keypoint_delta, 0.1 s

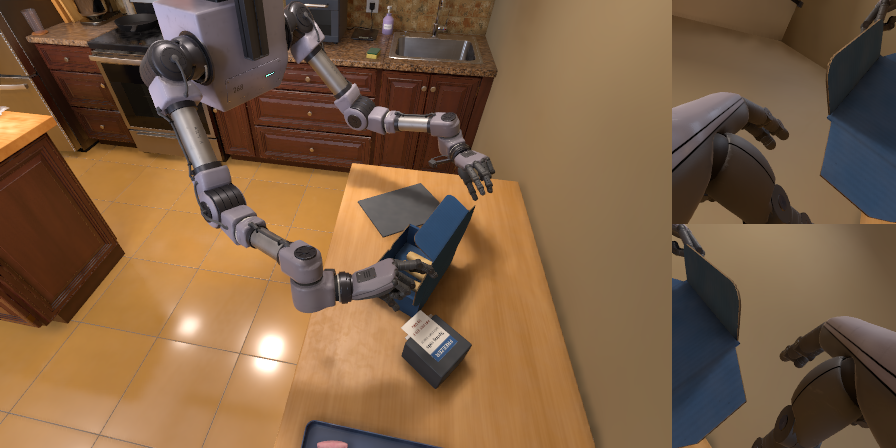R 164 626 423, 82 56 -11, 56 -78 29, 96, tips 19 -11 124, 26 101 126, 5 106 126, -11 40 67, -27 37 61. L 409 628 752, 34 56 -75, 11 77 62, 86, tips 15 4 125, 25 -97 125, 5 -97 126, -11 -40 66, -27 -38 59. Base. Camera 858, 0 71 71, 100 0 0

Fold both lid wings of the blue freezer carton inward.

R513503502503496502497504499t496504501i500498500m500495500r501500500l500500499 L501503487501503503500497497t500500500i500500500m500500500r500500499l500500500 B500500500
